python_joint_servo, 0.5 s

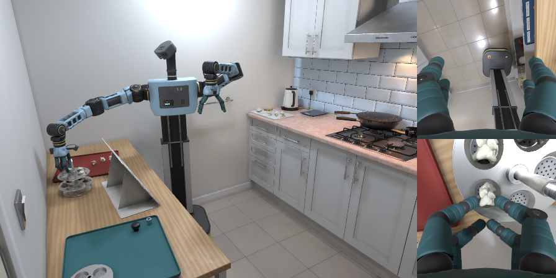R joints 57 71 -62 47 -95 81 156, 434 -642 124, 0 1 -100, 100 -4 0, 20, tips 19 -17 131, 19 19 131, -19 7 127, -19 -9 128. L joints 123 32 -105 79 -64 98 -45, 514 161 408, 0 0 -100, 0 -100 0, 112, tips 19 66 131, 19 -66 131, -19 -66 131, -19 66 131. Torso joints 820. Base. Camera 1960 -153 760, -93 19 -33, 21 98 -3
right.servo_j([1.004, 1.231, -1.084, 0.815, -1.658, 1.408, 2.729])
right.gripper.move(0.020)
right.move_thumb(0.019, -0.017, 0.131)
right.move_index(0.019, 0.019, 0.131)
right.move_middle(-0.019, 0.007, 0.127)
right.move_ring(-0.019, -0.009, 0.128)
left.servo_j([2.142, 0.558, -1.841, 1.382, -1.110, 1.708, -0.780])
left.gripper.move(0.112)
left.move_thumb(0.019, 0.066, 0.131)
left.move_index(0.019, -0.066, 0.131)
left.move_middle(-0.019, -0.066, 0.131)
left.move_ring(-0.019, 0.066, 0.131)
torso.move(0.820)
base.move(0.000, 0.000, 0.000)

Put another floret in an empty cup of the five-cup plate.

right.servo_j([0.999, 1.231, -1.084, 0.816, -1.657, 1.402, 2.729])
right.gripper.move(0.030)
right.move_thumb(0.019, -0.023, 0.131)
right.move_index(0.019, 0.024, 0.131)
right.move_middle(-0.019, 0.021, 0.130)
right.move_ring(-0.019, -0.021, 0.130)
